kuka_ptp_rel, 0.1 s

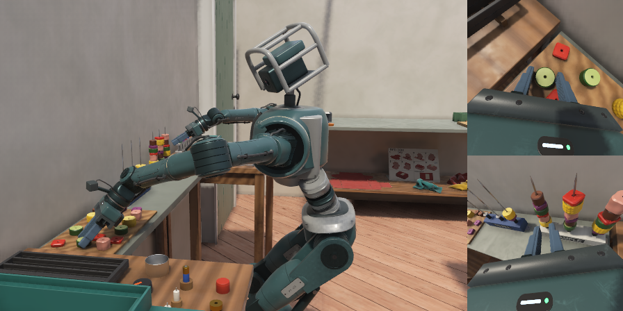R joints 102 80 -99 120 -111 35 28, 528 -281 950, 79 35 -50, 41 -91 -1, 16. L joints 105 67 -123 101 -134 58 84, 558 446 809, 59 35 -73, 51 -86 0, 44. Torso joints 259. Base. Camera -26 1418 1264, 17 -96 -21, -99 -17 0

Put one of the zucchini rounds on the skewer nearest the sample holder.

L: PTP_REL {A1 -0.06, A2 0.01, A3 -0.01, A4 -0.01, A5 -0.07, A6 -0.03, A7 0.05}
L: GRIP(41.4)
